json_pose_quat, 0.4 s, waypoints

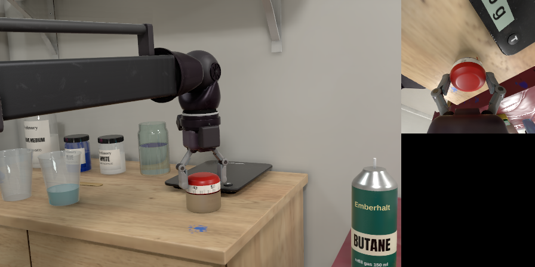R 852 625 47, -1 0 -100, 99 12 -1, 61. Camera 619 -129 264, 29 94 -16, 95 -30 -5
{"arm": {"position": [0.852, 0.625, 0.047], "rotation": [0.002, -0.664, -0.748, 0.002], "gripper": 0.061}}

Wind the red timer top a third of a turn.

{"arm": {"position": [0.853, 0.627, 0.046], "rotation": [0.000, -0.877, -0.481, 0.000], "gripper": 0.052}}
